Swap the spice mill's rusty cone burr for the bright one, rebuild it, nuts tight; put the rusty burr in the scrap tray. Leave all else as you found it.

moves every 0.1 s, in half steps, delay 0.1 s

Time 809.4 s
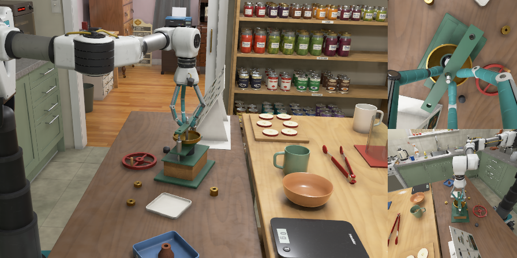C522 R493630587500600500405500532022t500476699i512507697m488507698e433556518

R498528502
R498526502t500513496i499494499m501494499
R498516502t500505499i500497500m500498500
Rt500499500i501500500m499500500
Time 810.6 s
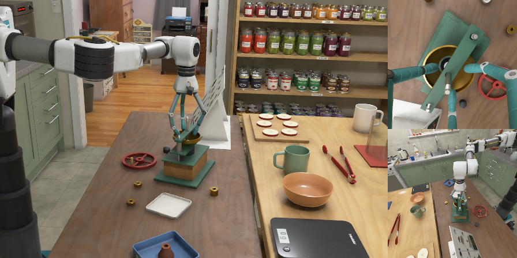C522 R493636587500600500405500532053t500466699i528516699m471516699e433559518

R496498501
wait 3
R497484503
R497464503
R498434502
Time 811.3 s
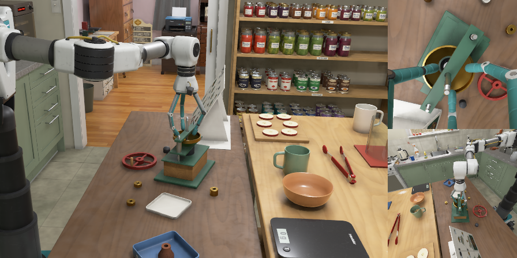C522 R493635587500600500405500532053t500467699i528516699m471516700e433558517

R498412500t500502500i498499500m503499500
R496404501t500504500i496498500m505498500
R489412498500498500500t500504500m505498500
R474434485498492500500t500504500i496498500m504498500e494464475
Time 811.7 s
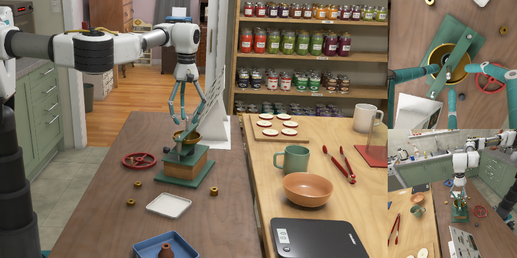C522 R493620587501600500405500532045t500470699i525514699m475515700e433551517

R454458467498488500500t500502500m503498499
R426478444500480500500t500506498i492495498m509494497
R402494427500472502500t500501500i499499500m502499500
R390510418500464502500t500505499i494496499m506496499
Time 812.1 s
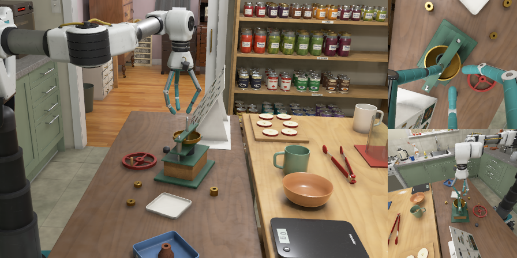C522 R485615581501600500403501524033t500475698i519511698m482511698e429549504

R388528418498458502500t500498502i504502502m495503502
R395552425498456502500e442524396
R405576433498454502500
R420598444500454502500
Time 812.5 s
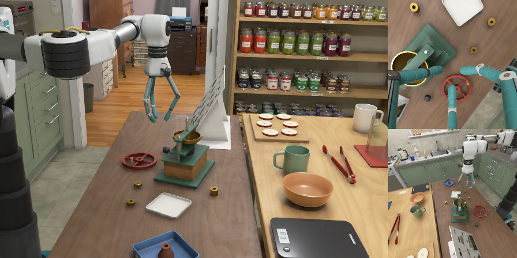C522 R467620567501600500400501500039t500473700i522512700m478513700e420553486

R435614455500454502500
R452626468500456502500
R467632479500460500500
R479626488500468500500e481552488
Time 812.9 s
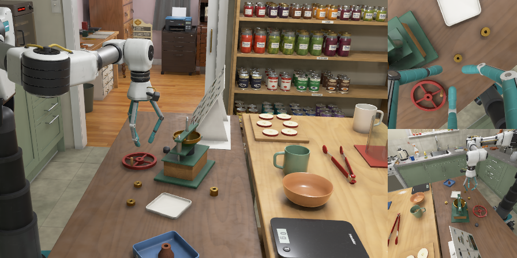C522 R457640559500600500403500474040t500473700i523513700m477513700e413563478

R486612493500476500500
R491584498500484498500
R494558499500490498500
R496530501
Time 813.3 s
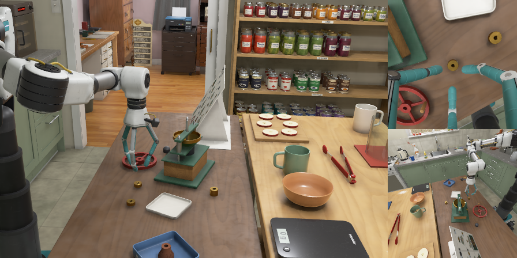C522 R455658558500600500408500461040t500473700i523513700m477513700e412569479

hold
hold
R498498502
hold
hold
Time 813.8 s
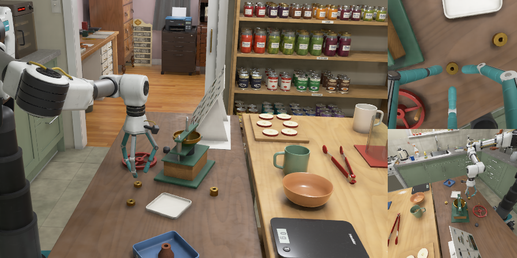C522 R455661557500600500409500460040t500473700i523513700m477513700e412570479

hold
hold
R500496502
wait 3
R497510503
R497526503
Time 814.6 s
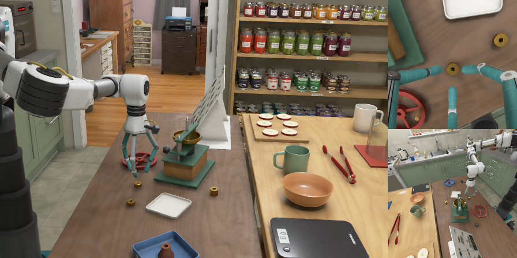C522 R455661557500600500409500459040t500473700i523513700m477513700e412570479

R496546501
R498556500t500504500i497498500m503498500
R496552501t500506500i495497500m505497500
R497538503t500506500i495497500
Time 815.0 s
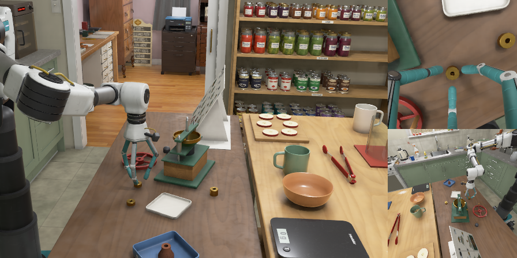C522 R455670557500600500409500459033t500477700i520511700m480512700e412574480

R497520503t500506500i495497500m505497500
R498508502t500504499i495498499m504497499
Rt500509497i489494496m511494496
Rt500514495i482490493m518490493
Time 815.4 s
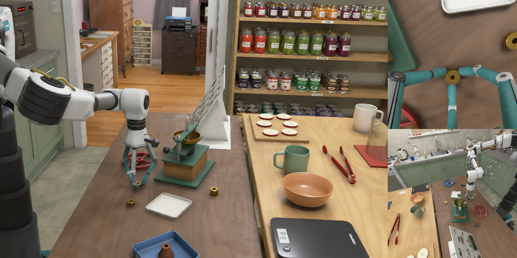C522 R455673557500600500409500459022t500483699i515509699m485509699e412576480

Rt500515495i480488492m520489492
Rt500515495i480487492m520488492
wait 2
R498484500
R498466500
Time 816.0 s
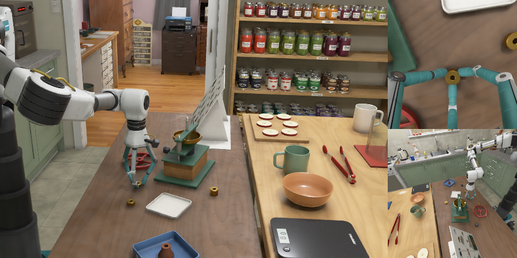C522 R455673557500600500409500459021t500484699i515509699m485509699e412576480

R498430502
R499400504500498500500
R504370509500494500500e508436490
R509354512498492500500
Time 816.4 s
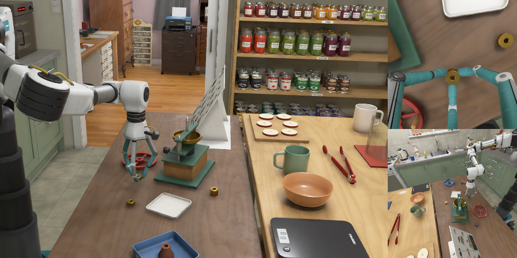C522 R455661558501600500409501459021t500484699i515509699m485509699e412569478

R517346521498490500500
R525348531498488502500
R539356547500486502500
R554366560500486502500
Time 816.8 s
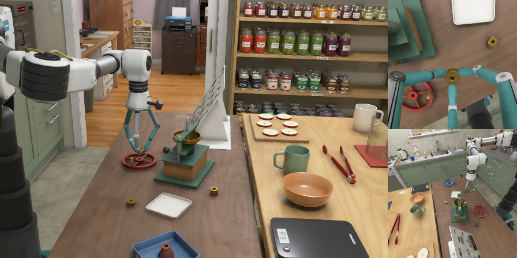C522 R459636561501600500411501454021t500484699i515509699m485509699e416557482

R570384575500486500500
R583402588498484500500e560448597
R594428600498484500500e561462618
R600452609500486500500
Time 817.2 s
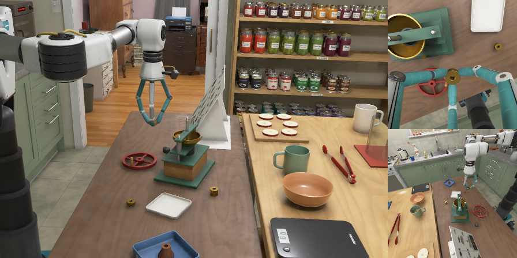C522 R471617573500600500416500446021t500484699i515509699m485509699e426549498

R604474612500486500500
R604488612500486498500
R599502605499488496500e530496647
R588518593501490496500e523502640
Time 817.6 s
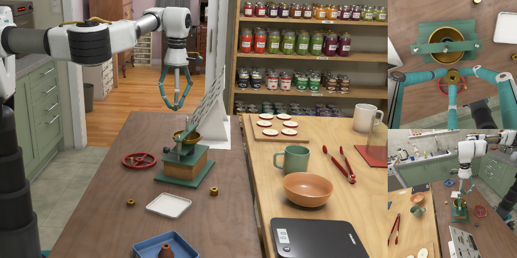C522 R489613592498600500421498439021t500484699i515509699m485509699e434547523

R569544571501492496500
R547564547
R526566525499496496500
R510552510
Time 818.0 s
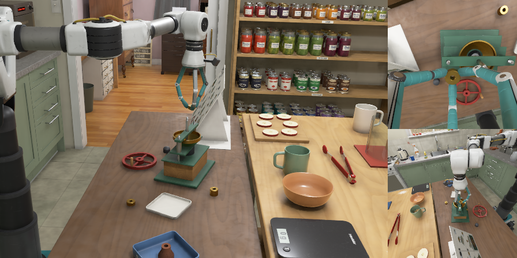C522 R500621604499600500423499436021t500484699i515509699m485509699e435551539

R500530502
hold
hold
hold
